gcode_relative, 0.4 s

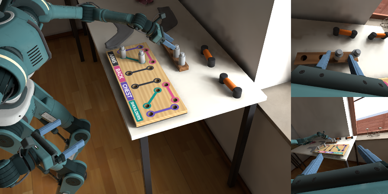R 285 -390 255, 71 70 -10, 69 -72 -5, 110. L 675 281 106, 73 5 -68, 5 -100 -1, 54. Base. Camera 542 -1016 983, -1 72 -69, 100 -4 -6

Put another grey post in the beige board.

T2 G91 G1 X26.4 Y2.2 Z-42.2
